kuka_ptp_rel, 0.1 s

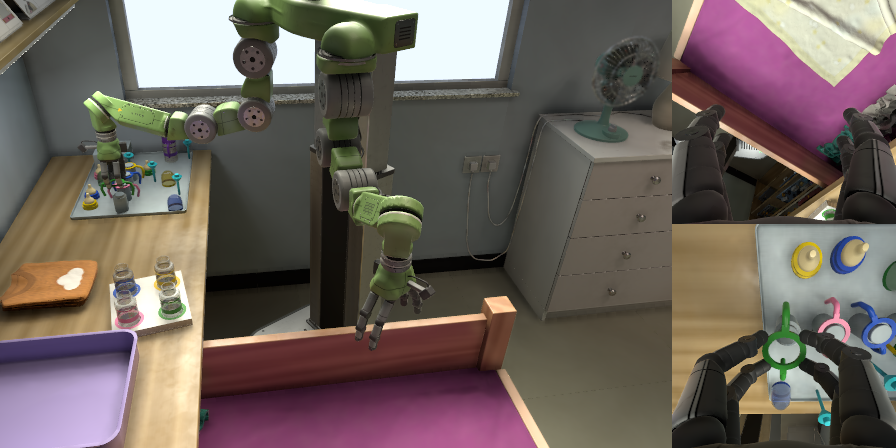R joints 40 2 59 43 132 131 -150, 443 -507 116, 0 -1 -100, -47 -88 0, 33, tips 19 -24 146, 18 25 146, -18 25 146, -18 -23 146. L joints 65 -18 85 49 115 154 -123, 253 568 194, 0 0 -100, 99 13 0, 126, tips 18 74 147, 18 -74 147, -18 -74 147, -18 74 147. Torso joints 717. Base. Camera 889 1141 977, -54 -64 -54, -78 63 3

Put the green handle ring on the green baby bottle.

R: PTP_REL {A1 -2.44, A2 -1.35, A3 1.73, A4 0.83, A5 -1.60, A6 2.25, A7 2.11}
R: GRIP(17.7)
